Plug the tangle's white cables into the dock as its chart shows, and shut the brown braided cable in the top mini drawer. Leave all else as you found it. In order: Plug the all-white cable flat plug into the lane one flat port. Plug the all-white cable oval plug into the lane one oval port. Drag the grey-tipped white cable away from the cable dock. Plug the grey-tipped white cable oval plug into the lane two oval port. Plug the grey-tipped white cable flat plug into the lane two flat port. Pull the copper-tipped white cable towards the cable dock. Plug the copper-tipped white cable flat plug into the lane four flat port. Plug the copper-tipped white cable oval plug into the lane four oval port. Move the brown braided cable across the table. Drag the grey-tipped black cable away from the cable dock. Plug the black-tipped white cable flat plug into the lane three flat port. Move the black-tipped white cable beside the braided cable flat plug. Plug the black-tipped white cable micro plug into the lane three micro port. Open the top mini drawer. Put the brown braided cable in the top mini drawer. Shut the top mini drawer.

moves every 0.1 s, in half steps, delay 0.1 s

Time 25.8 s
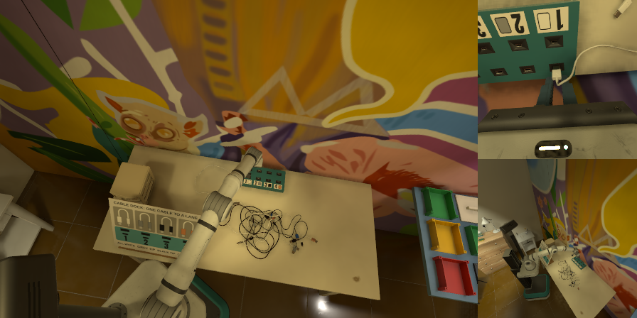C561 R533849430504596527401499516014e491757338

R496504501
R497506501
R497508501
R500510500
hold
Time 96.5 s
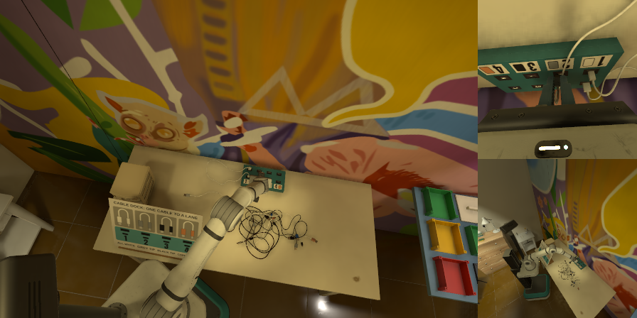C561 R545851413511583555402501517010e499738326

R482500504
R496500501
R509496497
R516496497
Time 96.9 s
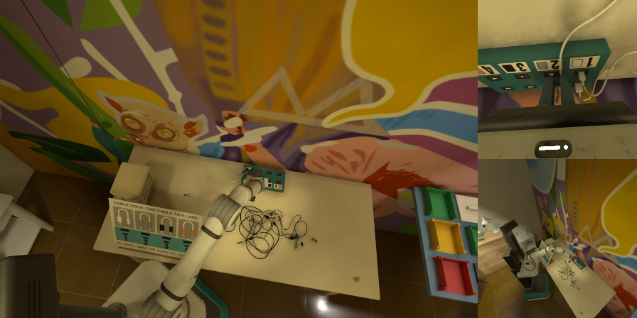C561 R542851413511583555402501517010e497737326

R513496498
hold
R503498499
hold
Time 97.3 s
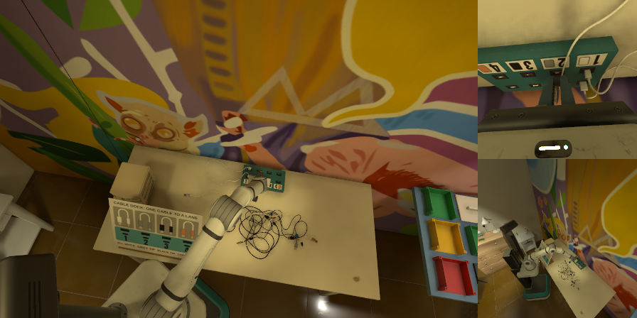C561 R545850413511583555402501517010e498738326

hold
R500498500498500499500
R497498501
R497502501
R500508500
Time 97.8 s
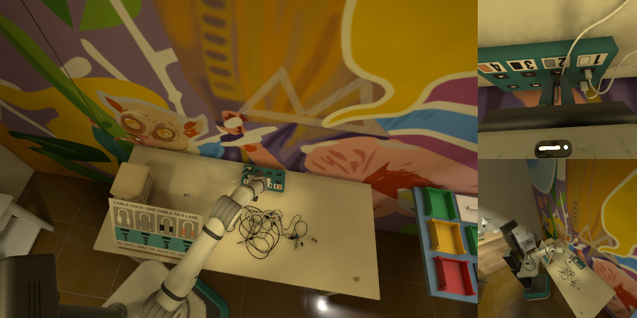C561 R545850413511584554402502517010e498737326

R500508500499500502500
R500506500
hold
hold
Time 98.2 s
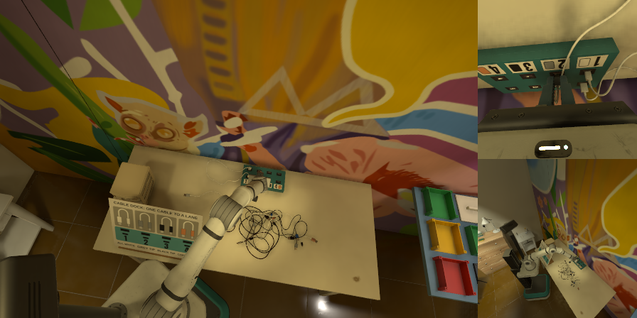C561 R545851413510584554402501517010e499738326

R501504498
hold
R503504497
hold
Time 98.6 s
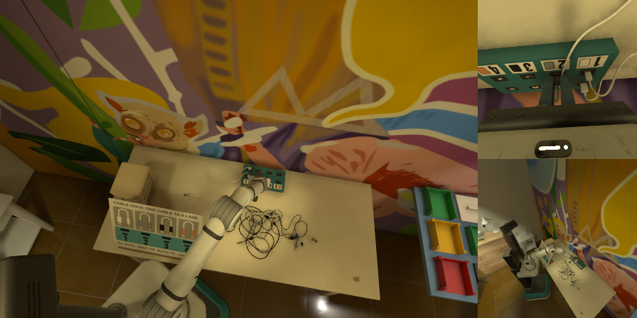C561 R545851413510584554401501517010e499739326

R503504497
R505504497
R503506497
hold
R501508498
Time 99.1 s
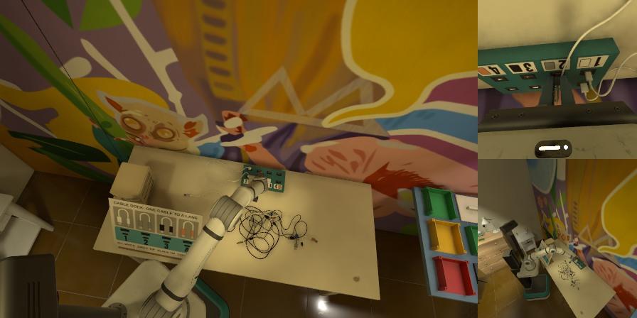C561 R545851413510583554401500517010e499739326

R499510497
hold
R499510497498500499500
hold
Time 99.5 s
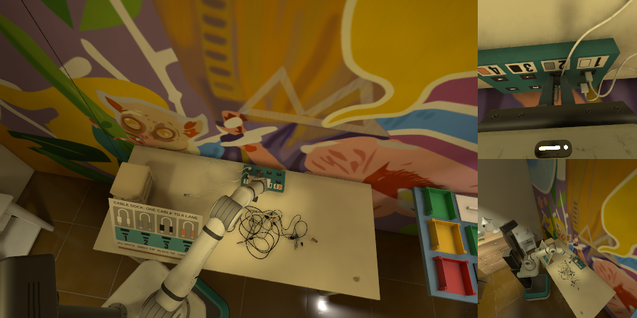C561 R545852413510583554401501517010e499739326

hold
R499514497
R499516497
R499520497
R499522497
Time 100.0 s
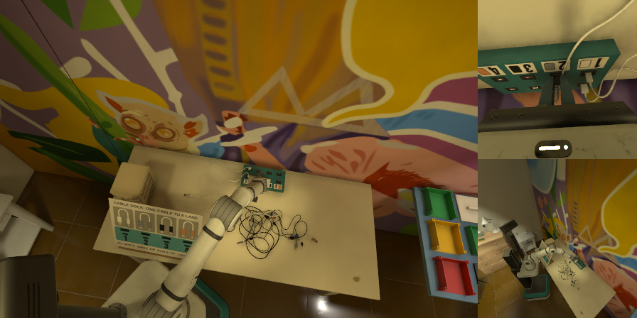C561 R545852413511583555401501517010e499739326

hold
hold
hold
R501510498
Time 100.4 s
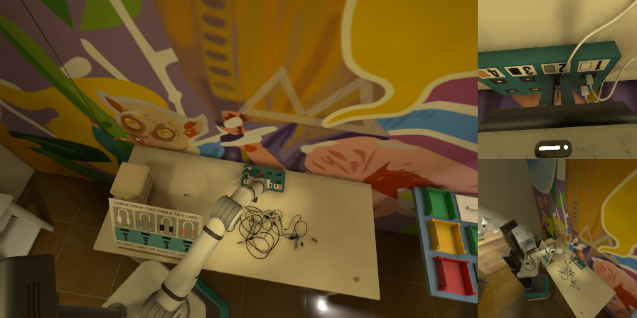C561 R545853413511583555401501517010e499740326

R501506498
R499504497
R499502497
hold
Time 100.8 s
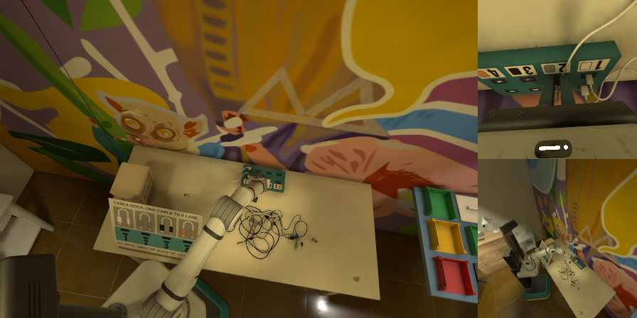C561 R545853413510583554401501517010e499740326

hold
R501500498
hold
hold
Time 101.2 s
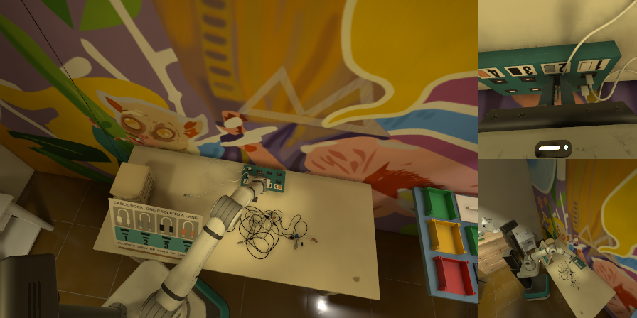C561 R545853413510584554401501517010e499739326

R499498497
R499496497
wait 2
R501498498500500500510
hold
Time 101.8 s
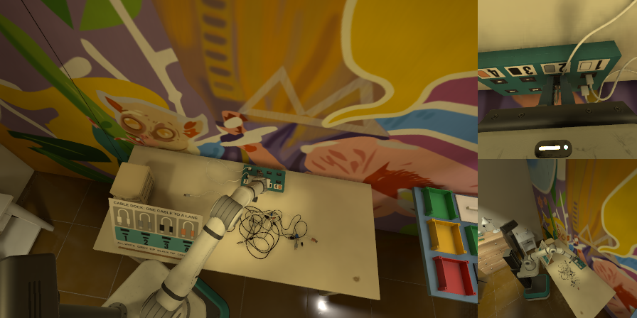C561 R545853413510584554402501517010e499739326

hold
hold
hold
hold
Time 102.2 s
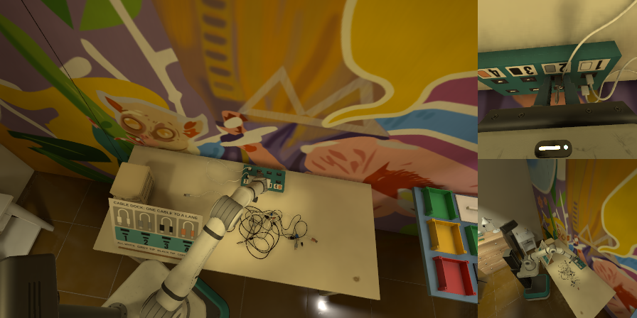C561 R545853413510584554402501517020e499739326

hold
R497490497
R496480492
R494464485
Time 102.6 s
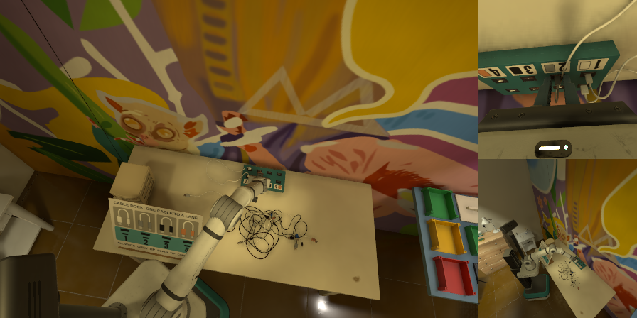C561 R544852412510584554402501517020e499739326

R491456482497502503500
R482456479494506506500
R469466479492508510500
R453480482489512515500
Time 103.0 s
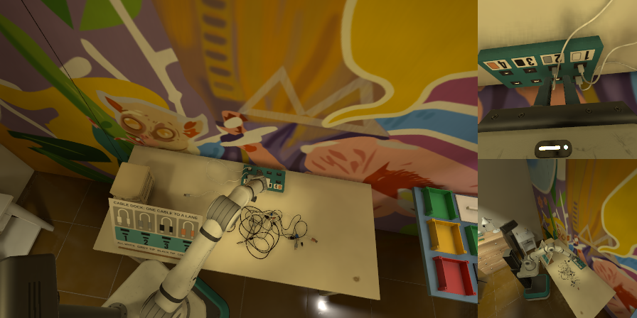C561 R542843408509585551402499520020e496730323

R442494485485518520500
R431502485480522527500
R420506482477526530503
R408504480474528533500
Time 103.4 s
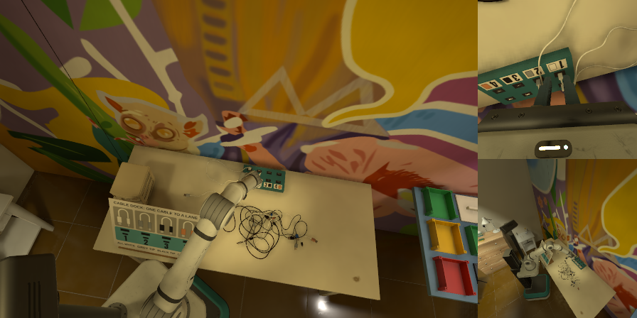C561 R528842405501592539407486535020e491725323

R397504480471532537500
R391504478470534540500
R385504478469536542500
R383502478466536544500
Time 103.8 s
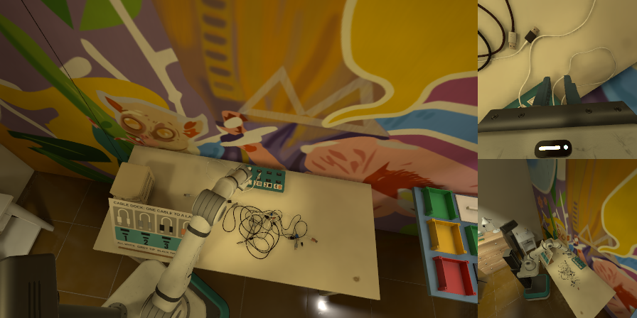C561 R506843400482596521424473560023e485724325

R383502478466536544500
R382500482468536544500
R382500482468536544503
R382500482469536542500
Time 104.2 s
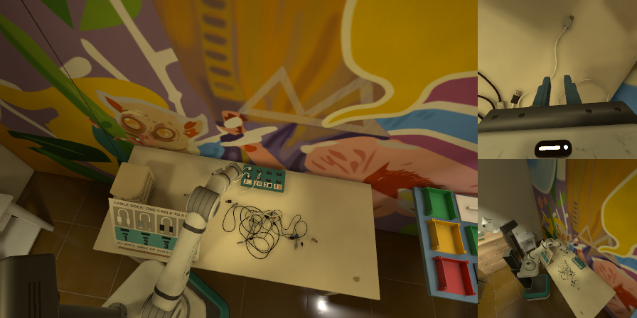C561 R480843395456590506453472584023e479725329

R384500482469536542500
R395508486470536545500
R411520489470536545500
R434532495472532539500
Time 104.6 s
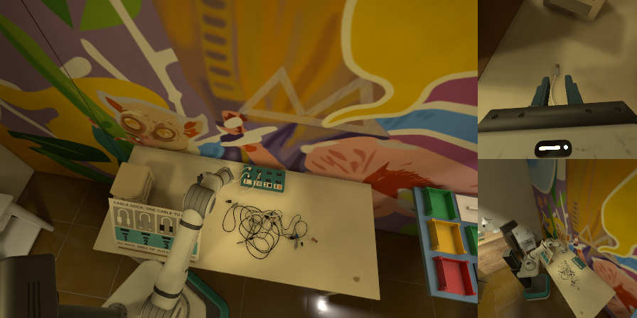C561 R457844391432573501485484597026e476729333

R456536498477528532500
R477534501484520524500
R493526502491514516500
R500514500
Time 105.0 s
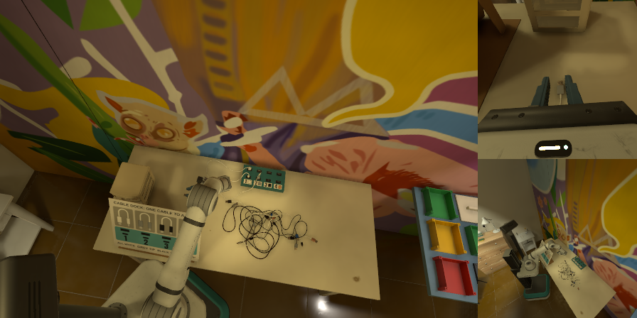C561 R448852390418557504504499600026e477740338

hold
R498500499
hold
hold
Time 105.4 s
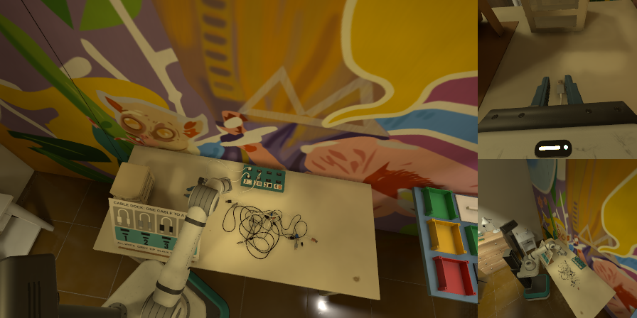C561 R448853390417556505506500600026e478742339

hold
R499508502
R499518502
R499528504
R501532504
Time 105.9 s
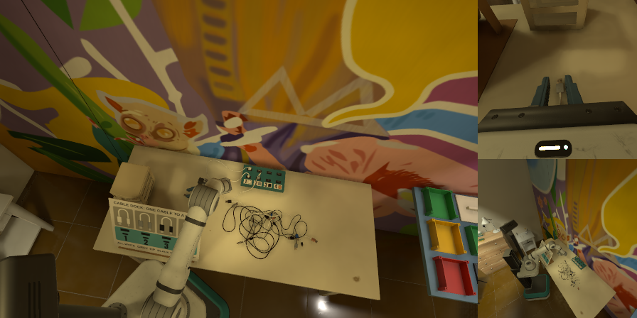C561 R448856391417556505506500600026e478744339

R501526504
R499518502
hold
R500502500
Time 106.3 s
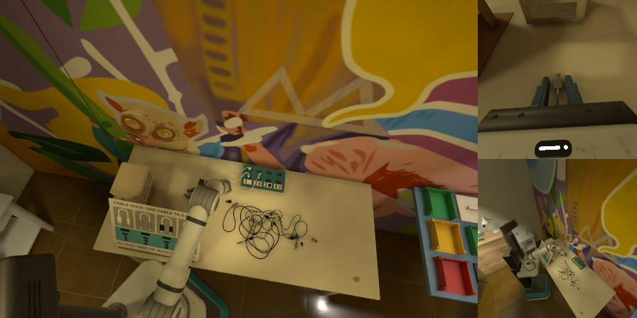C561 R448861391417556505506500600026e479749341

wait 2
R500502500
R500506500
R500508500
R500508500
